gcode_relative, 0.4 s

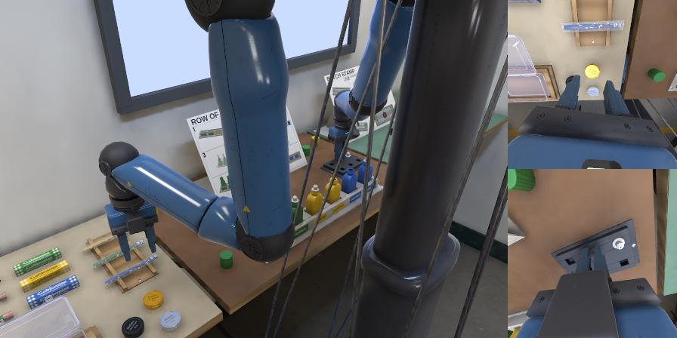R 436 -556 32, -1 0 -100, -24 -97 0, 11. L 334 308 149, 0 0 -100, -22 -97 0, 45. Base. Camera -325 531 710, 66 -57 -49, -66 -75 -2

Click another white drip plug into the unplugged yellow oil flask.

T1 G91 G1 X-14.9 Y32.2 Z54.4 A0.4 B-0.2 C3.0 S0.0
